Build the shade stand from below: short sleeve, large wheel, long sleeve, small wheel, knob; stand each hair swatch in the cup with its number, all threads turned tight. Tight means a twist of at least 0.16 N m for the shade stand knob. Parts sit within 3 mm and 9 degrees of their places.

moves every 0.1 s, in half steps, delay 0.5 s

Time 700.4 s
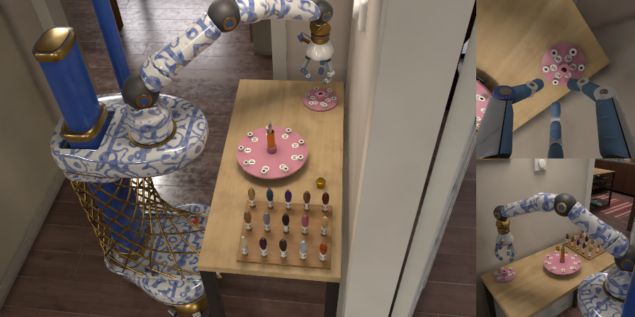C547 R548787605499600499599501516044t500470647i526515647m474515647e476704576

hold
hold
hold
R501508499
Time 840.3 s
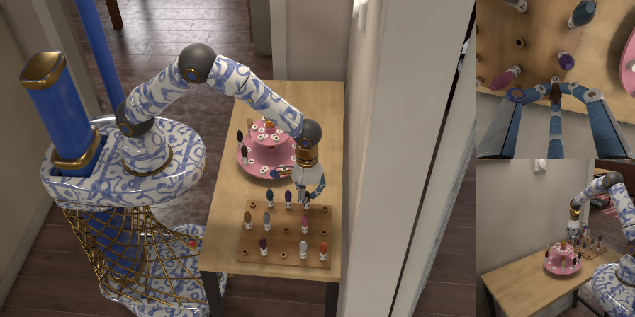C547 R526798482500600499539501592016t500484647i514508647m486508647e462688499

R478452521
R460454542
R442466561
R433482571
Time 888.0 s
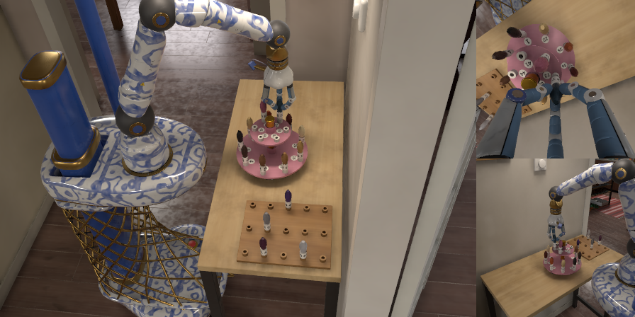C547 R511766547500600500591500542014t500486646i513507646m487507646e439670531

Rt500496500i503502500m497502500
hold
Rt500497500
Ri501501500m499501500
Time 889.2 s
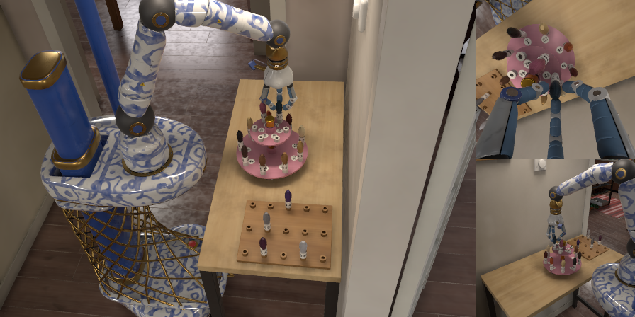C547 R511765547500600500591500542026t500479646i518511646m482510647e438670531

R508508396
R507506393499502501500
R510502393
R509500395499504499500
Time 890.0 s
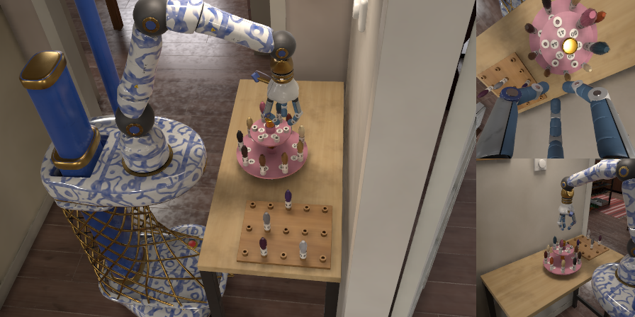C547 R513758520499600500591500540026t500479646i518511646m482511647e436669524

R509496392499504499500e531518474
R507496393
R508498396
R509502392500502500500
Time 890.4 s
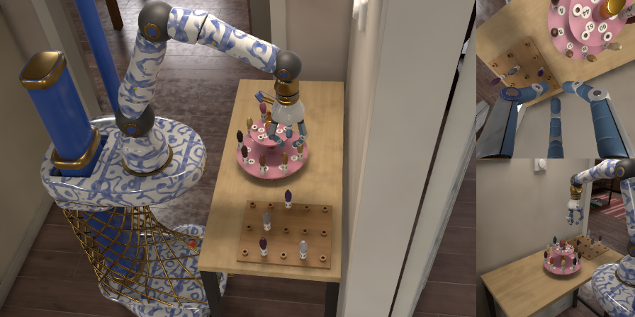C547 R515757497500600500592500539026t500479646i518511646m482511647e440670519

R509510392500504500500
R509518395
R508536405497502500500
R507556418497502500500
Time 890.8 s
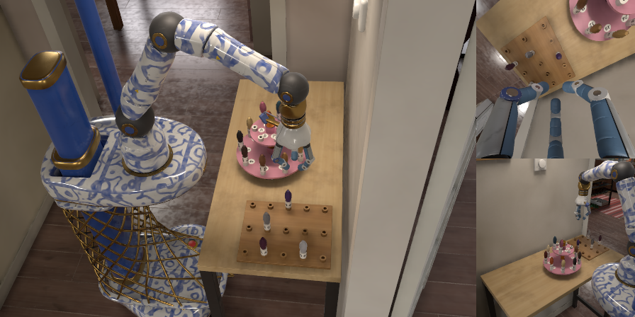C547 R517756475500600500593500537026t500479646i518511646m482511647e446674513

R506578440499504499500
R504592463
R502596483499502499500
R501590493499502499500
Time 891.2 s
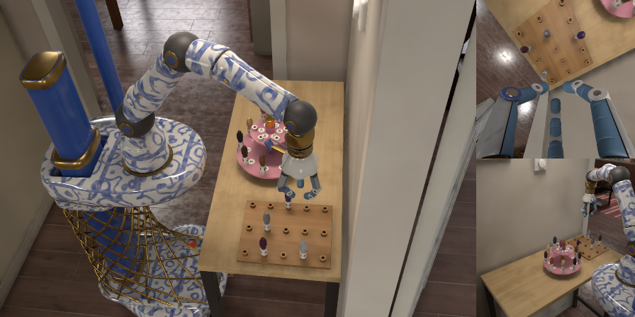C547 R519759453499600501593500536026t500479646i518511646m482511647e455681502

R499568499
R499544501
R499524501
hold
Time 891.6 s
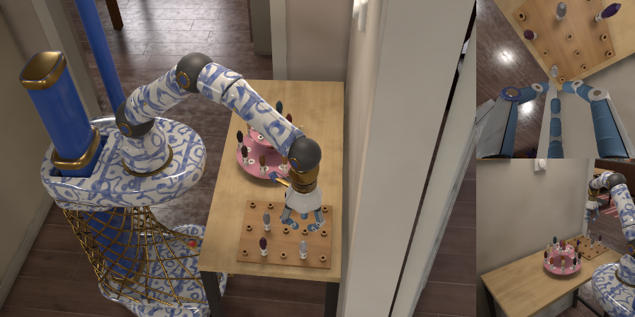C547 R520776441499600501594500534026t500479646i518511646m482511647e461690493

hold
hold
hold
R501510501
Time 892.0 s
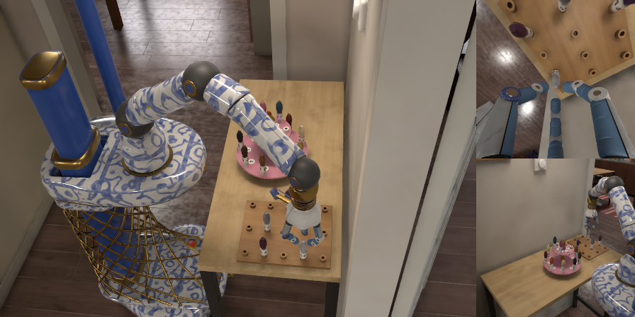C547 R520789441500600500594500533026t500479646i518511646m482511647e464695491

R500522500
R500530500
R500532500t500502500i498499500m503498500
R500528500t500504500i496498500m504497500
R500520500m504497500
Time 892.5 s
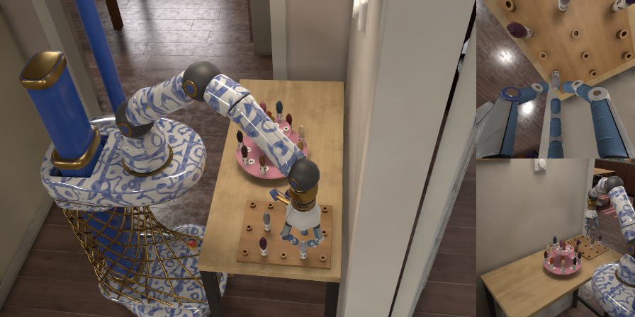C547 R520790441500600500594500533026t500479646i518511646m482511647e465695491

Rt500504500i496498500m505497500
Rt500504500i496498500m505498500
Rt500504500i496497500m503499500
Rt500502499i497498498m504498498
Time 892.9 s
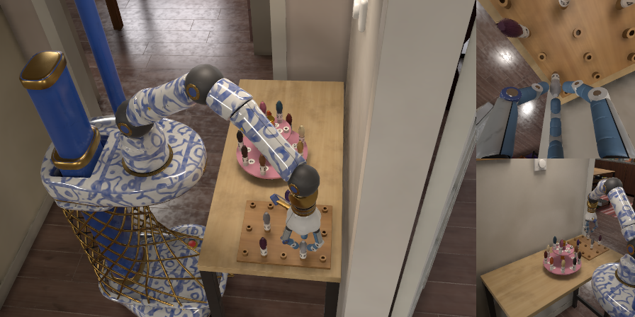C547 R520795441500600500594500533025t500479646i518511646m482510647e466697490

Rt500504497i493496495m508495495
Rt500506496i490494494m510494493
Rm509495495
R500488500t500507497i491496496
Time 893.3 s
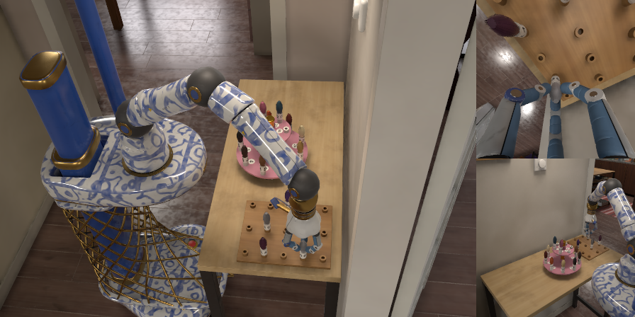C547 R520798441500600500594500533016t500484647i514509647m487507647e467698489

R500474503
R499456516m509495495
R500444533
R499442558
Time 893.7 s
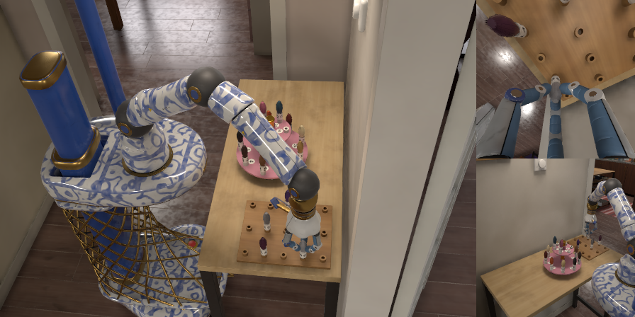C547 R520798441500600500594500533014t500484646i514507646m488507646e467698489

R500448581
R499456596t500507497i490494495m510494495
R498464601e476460562
R498470601
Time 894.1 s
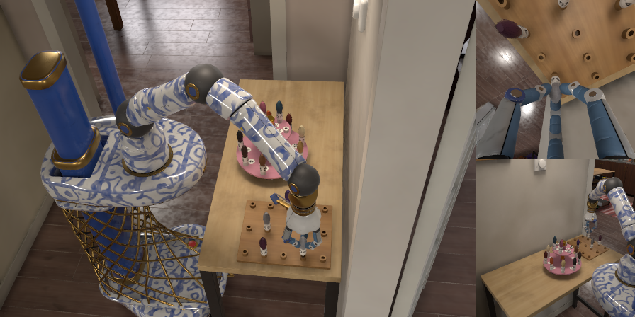C547 R520793442500600500594500533014t500485646i513508646m488507646e465695491

R498472603
R497476602
R497478602
R498478603
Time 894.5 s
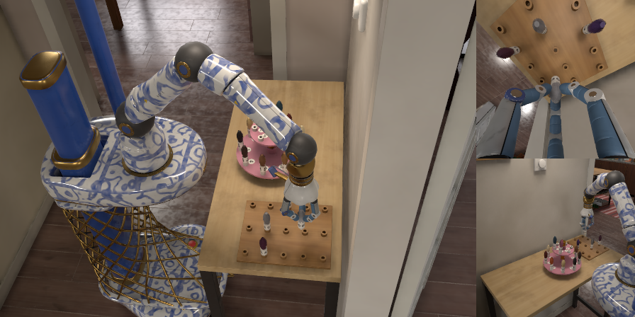C547 R520782458500600500594500533014t500485646i513508646m488507646e460686501

R497478605
R497478605
R497476605
R497472602
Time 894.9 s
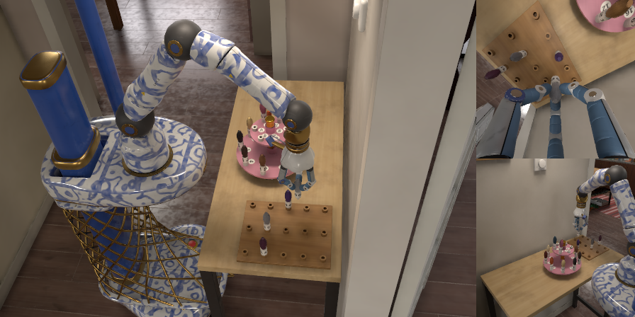C547 R519776479500600499594500533014t500484646i513507646m488507646e454678513

R494470599
R493464597
R492456592
R493452577
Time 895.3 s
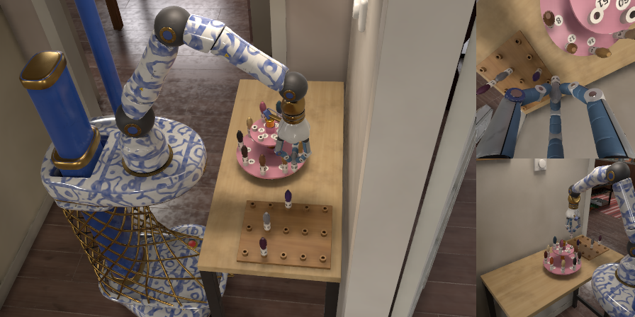C547 R518772501500600499594500533014t500484646i513507646m488507646e448674521

R494454560
R495476536
R497500519
R497518506
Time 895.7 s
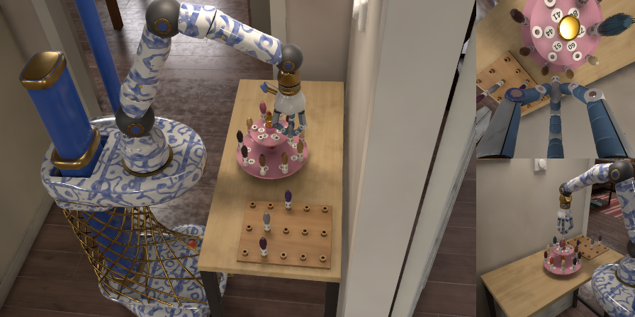C547 R517765522500600499594500533014t500484646i513507646m488507646e442671527

R500522500
R500516500
hold
Ri490495495m509493495
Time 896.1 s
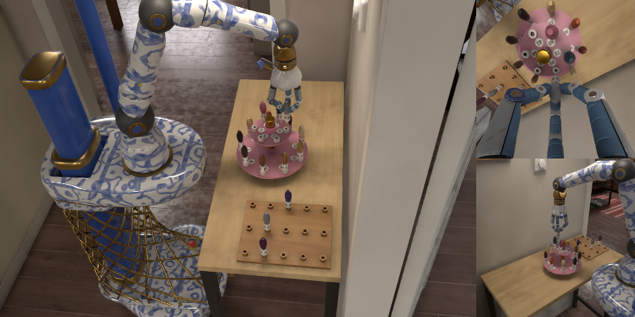C547 R516757535500600499594500533014t500484646i513507646m488507646e438670529

hold
hold
R499506499
R496512499499500501500
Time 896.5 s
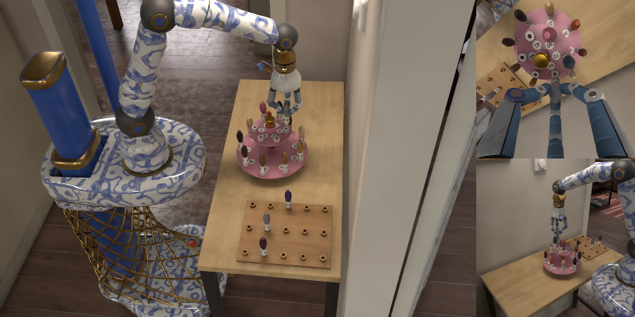C547 R515761536500600500594500533014t500484646i513507646m488507646e439670530

R497518500
R500520500
R500518500
R500516500t500506498i493496497m508495496
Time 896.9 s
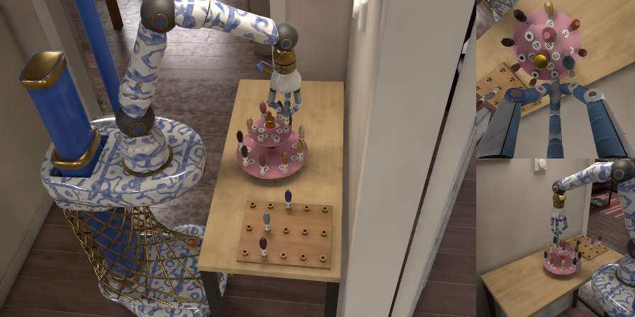C547 R515761536500600500594500533014t500484646i513508646m487506646e440670530

R500512500t500502499i498499499m503498499
R500508500t500499500i501500500m499500500
Rt500499500i501501500m499501500
Rt500498500i501501500m498501500
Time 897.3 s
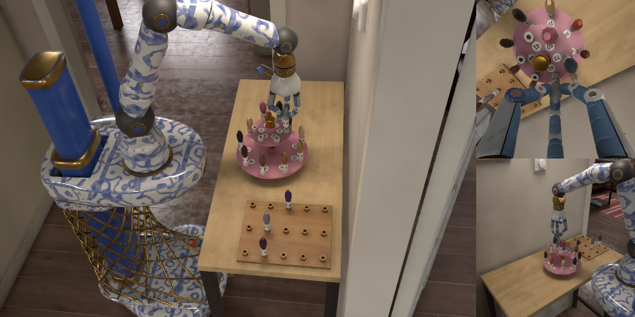C547 R515764536499600499594501533014t500484646i513508646m487506646e441671530

Rt500498500i502501500m498501500
Rt500497500i503502500m497502500
Rm496503500
Ri502501500
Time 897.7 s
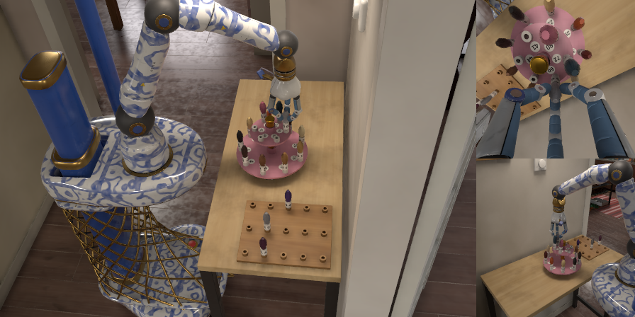C547 R515767536499600499594501533016t500483646i514508646m487506647e442671530

R500490500t500499500
R500478500
R500460497i501500500
R498446493
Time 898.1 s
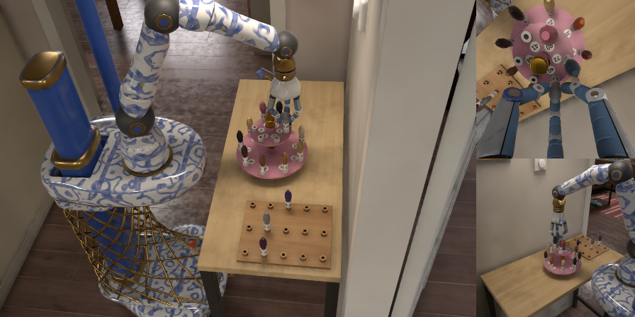C547 R515767536499600499594501533021t500481646i516509646m484508647e442671530

R496450478500498500500
R489468458
R485486433500498500500
R479500413500496500500
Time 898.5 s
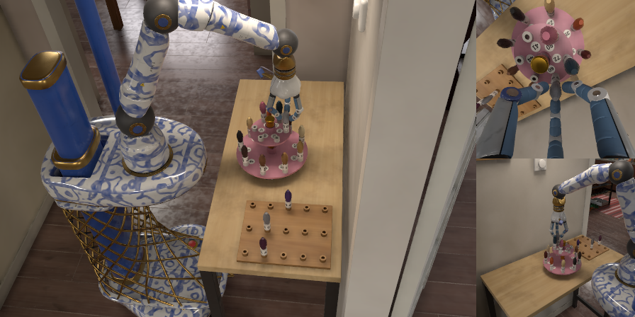C547 R515765536499600499594501533026t500479646i518510646m481510647e441671530

R474506401
R472508399500498500500
R472508399500496500500
R474510398
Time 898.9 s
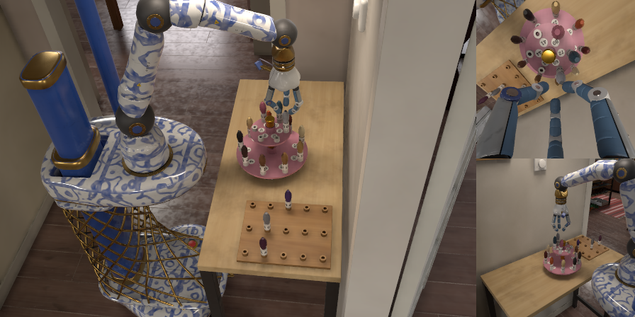C547 R514756531500600499594501534026t500479646i518510646m481510647e437669528

R472510399499498501500
R472510399499498501500
R472512399497496500500
R472518399
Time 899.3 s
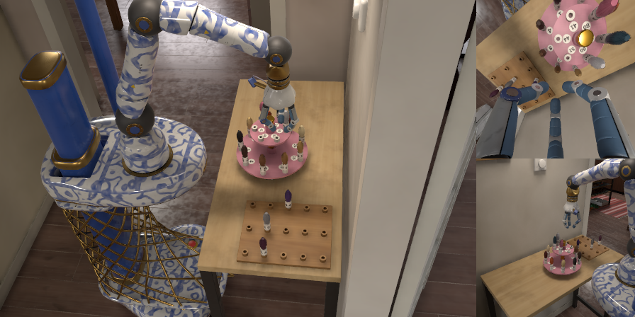C547 R509757512500600500593500536027t500479646i519510646m481510647e433668523

R474530406500498500500e523508480
R476546416500498500500
R483568439497496500500
R488588462497496500500
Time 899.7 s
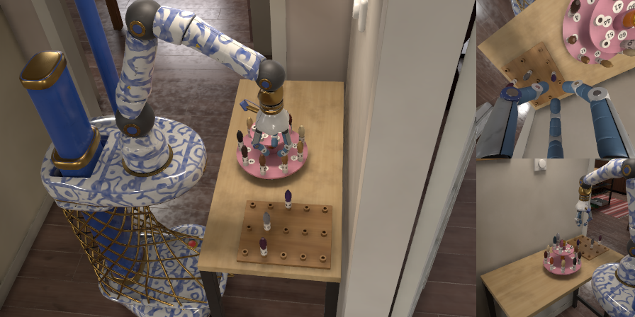C547 R503759491499600500592500538027t500479646i519510646m481510647e433668518

R494592483
R497586494500498500500
R497566497
R500544500
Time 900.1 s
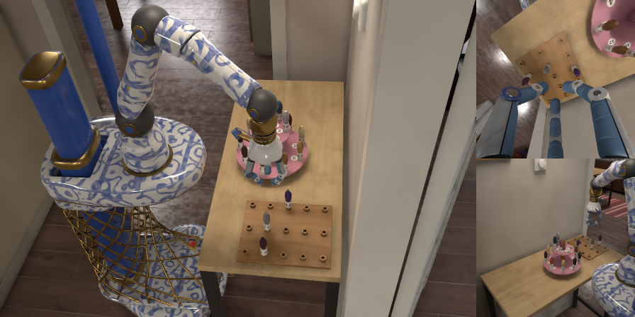C547 R498765471500600501592500540027t500479646i519510646m481510647e437670513

R499522501
R500508500
hold
hold
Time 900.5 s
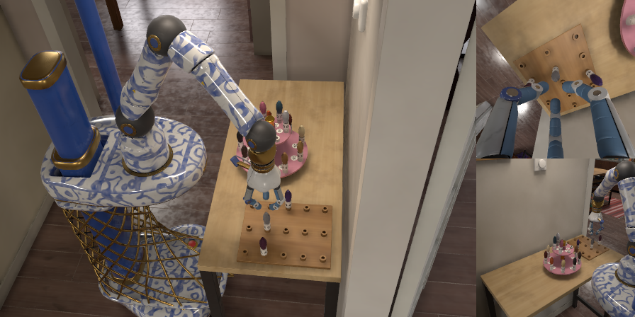C547 R496784466499600500591501542027t500479646i519510646m481510647e446674509

R500510503
R500520503
R501530501
R500532500t500502500i498499500m503499500
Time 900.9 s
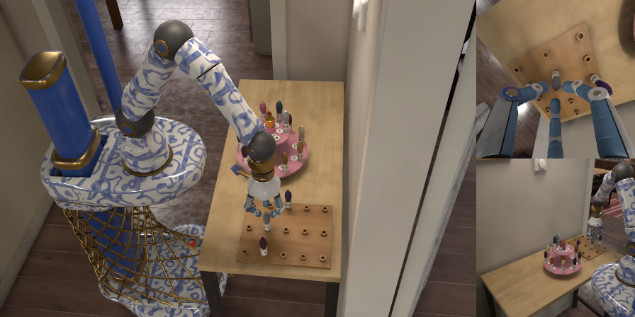C547 R496790466499600500591501542027t500479646i519510646m481510647e449676507

R499528501t500505500i496498500m505498500
R500518500i496498500m505497500
R500508500t500505500i496498500m505497499
Rt500505500i496498500m505497499
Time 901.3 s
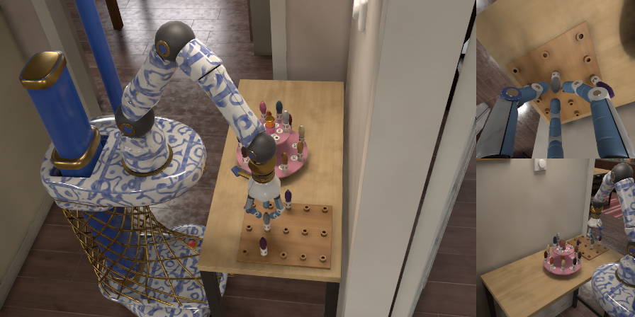C547 R496792466499600500591501542027t500479646i519510646m481510647e450677507

Rt500501500i499500500m501499500
Rt500503498i495497497m505497497
Rt500506497i491495495m509495495
Rt500508496i489494494m512493494
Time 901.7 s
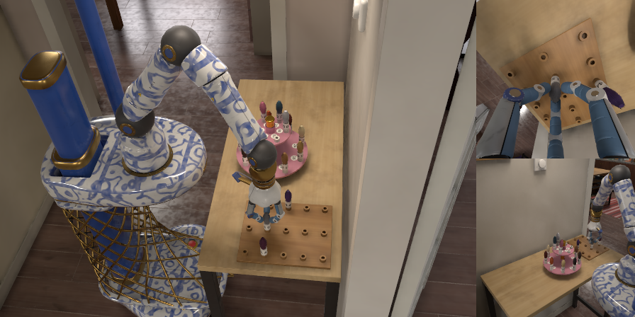C547 R496798466499600500591501542019t500483646i516509647m485509647e453679505

R500498500m511494494
R500488500
R500474503
R502452513
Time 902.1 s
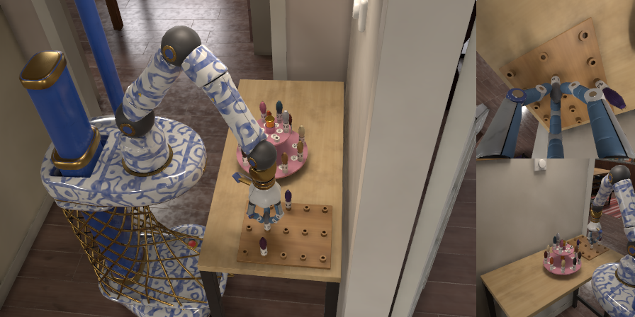C547 R496798466499600500591501542016t500485647i514508647m487508647e453679505

R506436529
R513434555
R515440576
R519450590
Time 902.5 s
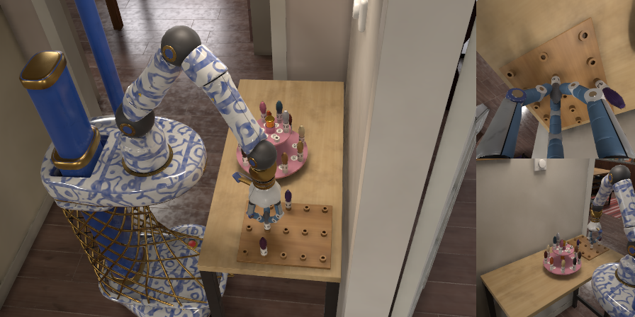C547 R496797466499600500591501542014t500485646i514508646m488507646e453679506

R519460595
R519468598
R519470601
R518470600
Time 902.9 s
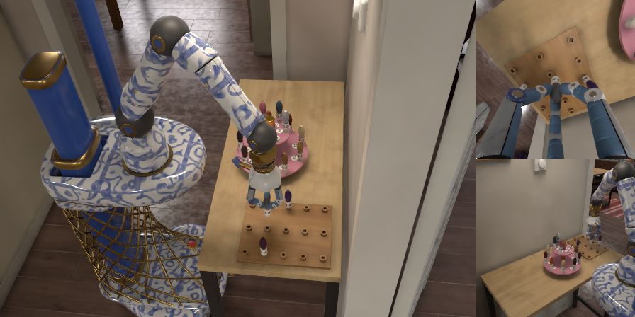C547 R497785472500600500591500542014t500485646i514508646m488507646e446674511

R519468598
R517460594
R516452590
R514446577
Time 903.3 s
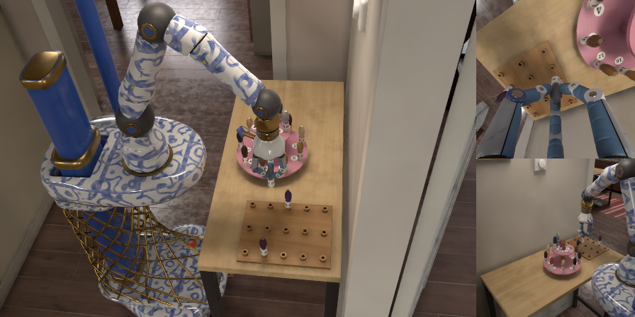C547 R501776492500600499591501542014t500485646i514508646m488507646e439670519

R512444562
R506460538
R502484518
R502506507
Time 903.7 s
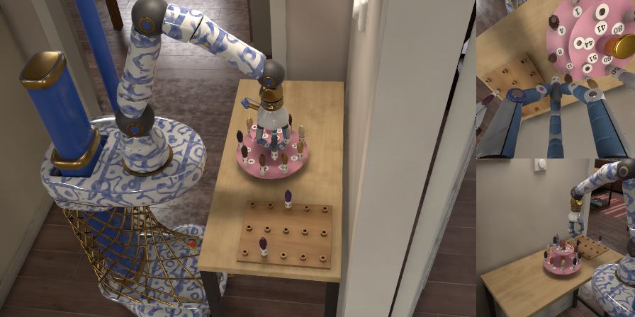C547 R505769512499600499591501542014t500485646i514508646m488507646e435668524

R500516503
R500514500501498499500
hold
R500502500
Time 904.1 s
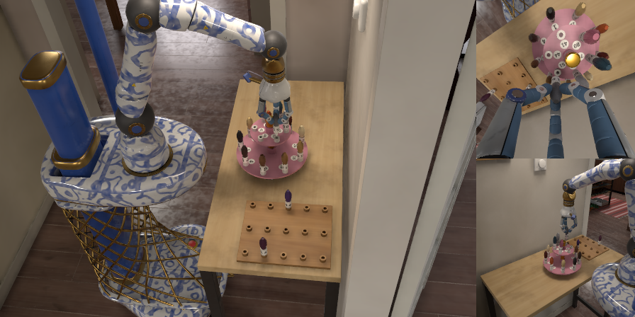C547 R507759525500600499591501542014t500485646i514508646m488507646e432667526

hold
R500500500t500508496i490493495m510495495
hold
hold
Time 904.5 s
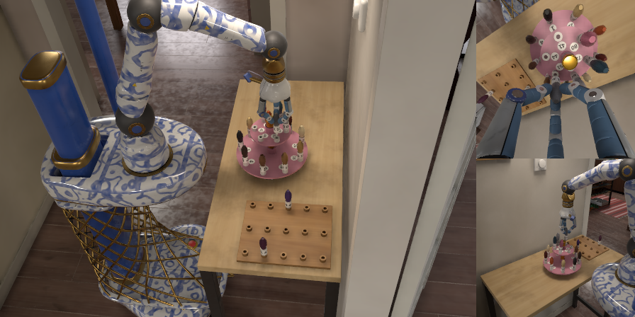C547 R507761527500600500590500543014t500485646i514508646m488507646e432667526

R499506499501502501500
R499512499503502503500
R499516499
R500518500
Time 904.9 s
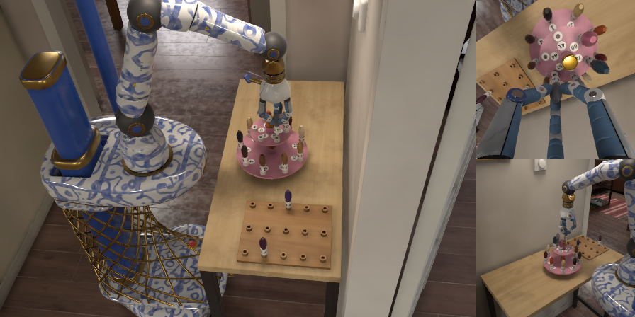C547 R507761527500600500590500543014t500485646i514508646m488507646e432667526

R500518500
R500516500t500506497i492495496m508496496
R500512500t500502499i497498499m503499499
R500508500t500499500i501500500m499500500
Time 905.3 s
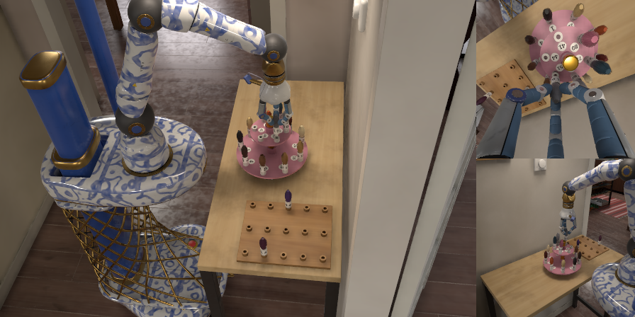C547 R507762526499600501591500542014t500485646i514507646m488507646e433668526

Rt500499500i501501500m499501500
Rt500498500i502501500m499501500
Rt500498500m498501500
Rt500496500i503502500m497502500
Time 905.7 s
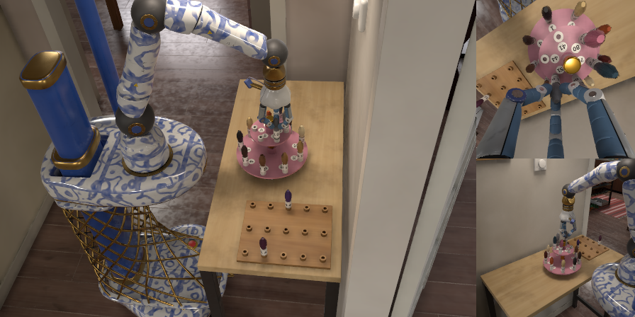C547 R507766526499600501591501542014t500485646i514507646m488507646e435668527

Rm496502500
hold
Rt500499500m498501500
R500492500t500499500
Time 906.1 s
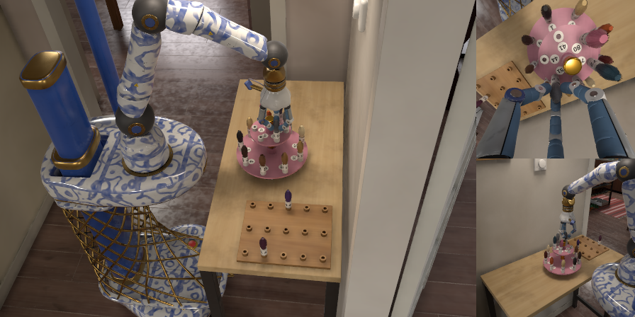C547 R507767526499600501591500542018t500483646i516508647m486508647e435668527

R500482500
R501466496
R502450489
R506450470499502501500
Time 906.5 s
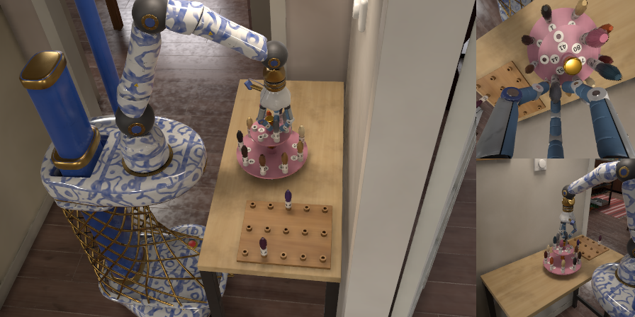C547 R507767526499600501591500542025t500480646i518510647m483510647e435668527

R511466446499504501500
R516490423500504500500
R515508409499504499500e522508490
R512520403499504499500
